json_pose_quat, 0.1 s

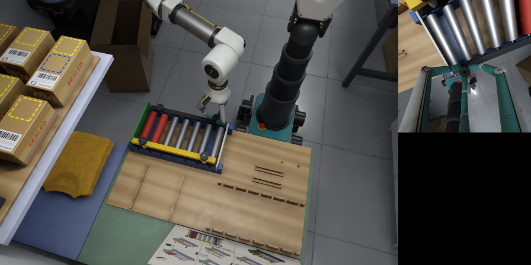R 399 -249 876, -2 0 -100, -81 -59 2, 23, tips 0 -17 199, 14 9 198, -17 10 199. Base. Camera 953 -140 1765, -47 -15 -87, -27 96 -2
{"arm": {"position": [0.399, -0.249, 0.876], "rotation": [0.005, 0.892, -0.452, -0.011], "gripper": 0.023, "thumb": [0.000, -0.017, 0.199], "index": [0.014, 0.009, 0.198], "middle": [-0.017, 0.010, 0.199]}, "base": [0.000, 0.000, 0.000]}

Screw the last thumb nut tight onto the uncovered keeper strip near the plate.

{"arm": {"position": [0.399, -0.249, 0.872], "rotation": [0.005, 0.892, -0.452, -0.010], "gripper": 0.008, "thumb": [0.000, -0.004, 0.195], "index": [-0.004, 0.001, 0.191], "middle": [0.004, -0.002, 0.190]}}
